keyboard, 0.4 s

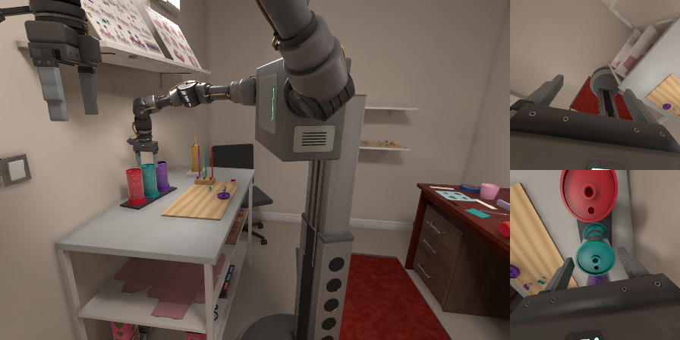R -535 353 1243, 0 100 0, -98 1 19, 80. L -298 32 439, 0 100 0, -21 0 98, 110. Base. Camera 1380, 1 28 96, 100 -2 0

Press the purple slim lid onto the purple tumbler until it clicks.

R> d2 r20
